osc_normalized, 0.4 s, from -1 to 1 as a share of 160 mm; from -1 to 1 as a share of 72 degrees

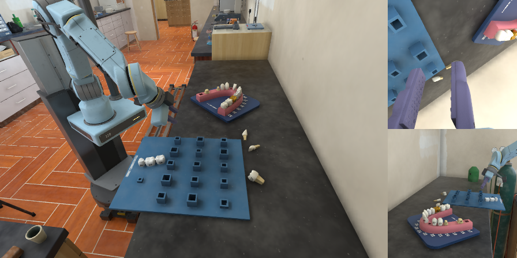R 605 28 137, 12 61 -79, -48 73 49, 30. Camera 1017 -368 491, -51 61 -61, 79 61 -6

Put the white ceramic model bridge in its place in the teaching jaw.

[-0.039, -0.303, 0.052, -0.211, -0.017, 0.134, 0.17]
